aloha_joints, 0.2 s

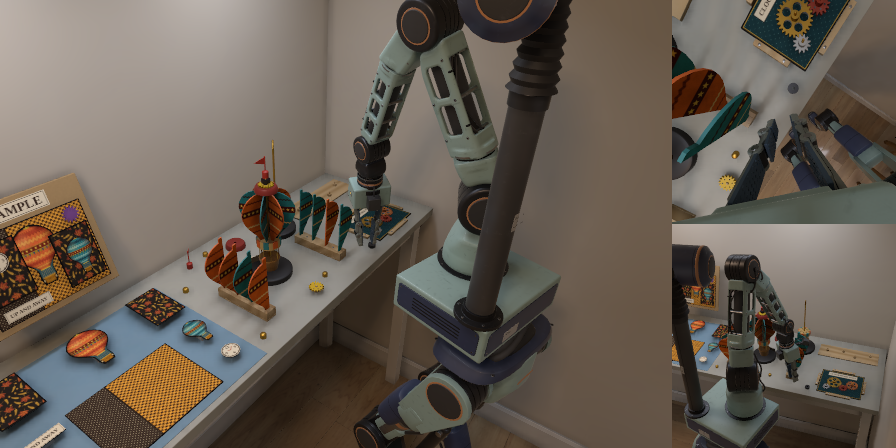R joints -36 20 -34 141 13 17 20, 359 -9 78, 10 -12 -99, -47 -88 6, 24. Torso joints 377. Base. Camera -421 797 794, 64 -57 -52, -65 -76 3
[-0.635, 0.353, -0.597, 2.458, 0.223, 0.303, 0.350, 0.18, 0.377, 0.000, 0.000, 0.000]

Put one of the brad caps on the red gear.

[-0.868, 0.371, -0.652, 2.449, 0.182, 0.319, 0.528, 0.18, 0.377, 0.000, 0.000, 0.000]
